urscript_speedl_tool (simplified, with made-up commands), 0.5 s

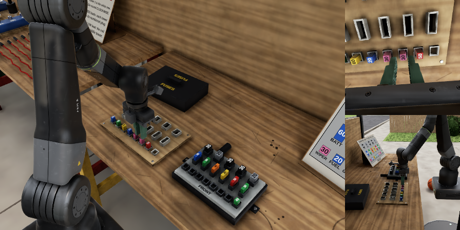R -115 732 776, 1 100 0, 71 -1 -70, 20. Base. Camera 795, 0 64 77, 100 1 0

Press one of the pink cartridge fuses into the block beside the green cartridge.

speedl(in_tool([0.001, 0.002, 0.027, 0.01, 0.00, 0.00]), a=5)
rq_move(209)
set_base([0.000, 0.000, 0.000])
